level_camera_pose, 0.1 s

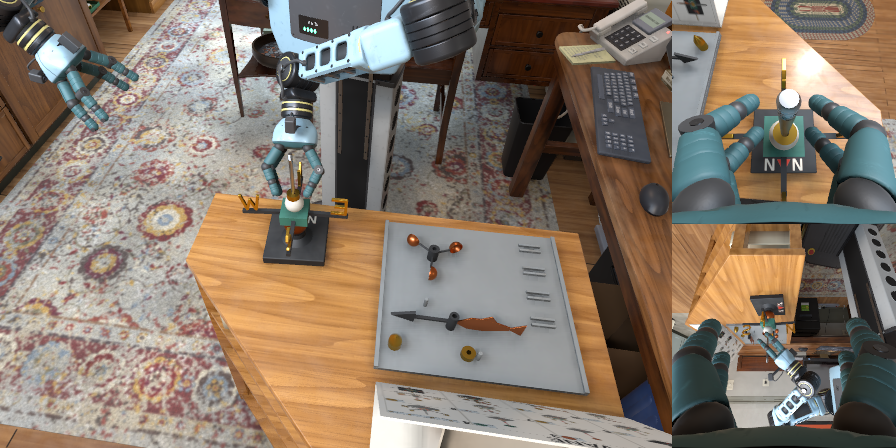R -419 516 763, 64 76 -9, 13 0 99, 112, tips 19 -66 131, 19 66 131, -19 66 131, -19 -66 131. L -78 636 645, -6 71 -70, -100 0 8, 44, tips 19 30 131, 19 -30 131, -19 -29 132, -19 30 132. Base. Camera 1584, 1 75 66, 100 -1 0
R395629441564576491513500599112t500500500i500500500m500500500r500500500 L480659411494571430400500508044t500500500i500500500m500500500r500500500 B500500500

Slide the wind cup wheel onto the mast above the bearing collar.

L481658412494571430400500508042t500499500i500501500m500499499r500499500
